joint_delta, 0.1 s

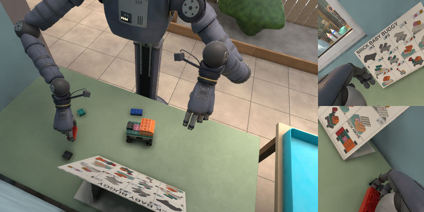R joints 46 44 -79 100 29 -47 48, 521 -147 66, 0 1 -100, 93 38 0, 38, tips 15 11 125, 15 84 125, 7 45 63, -10 43 56, -22 42 51. L joints 18 52 4 132 51 -101 30, 447 329 333, 0 0 -100, -100 0 0, 44, tips 15 -17 124, 23 -76 125, 6 -76 125, -10 -40 66, -22 -39 60. Torso joints 756. Base. Camera 831 290 883, -58 -11 -81, -29 96 8

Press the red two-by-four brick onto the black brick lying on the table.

R500449532441470447561485t501517498i501483498m500500500r500500500l500500500 L500500500500501500500500t500500500m500500500l500500499 B500500500
